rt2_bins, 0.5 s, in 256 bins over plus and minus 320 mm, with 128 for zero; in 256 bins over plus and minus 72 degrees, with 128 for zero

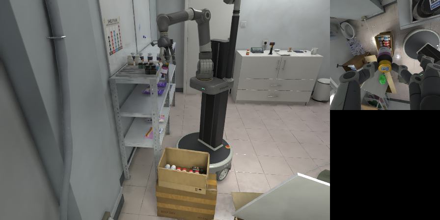R 476 3 1228, 13 26 -96, -85 -46 -24, 29, tips 0 -28 176, 30 95 176, 0 25 178, -30 95 176. Base. Camera 1325 1140 1577, -53 -72 -46, -80 60 -3

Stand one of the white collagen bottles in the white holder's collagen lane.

0 121 79 154 138 137 93 230 128 128 128 128 128 128 128 128 128 128 128 128 128 128 128
